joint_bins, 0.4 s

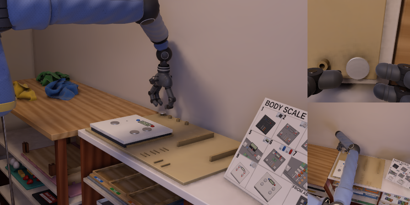R joints 92 -1 -117 51 -66 18 56, 962 89 57, 2 4 -100, -1 100 4, 42, tips 0 -33 159, 15 31 160, -15 31 160. Torso joints 804. Base. Camera -240 -1405 588, 59 77 -26, 80 -61 2

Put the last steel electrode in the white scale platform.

124 127 127 124 130 127 126 70 128 128 128 128 128 128 128 128 128 128 128 128 128
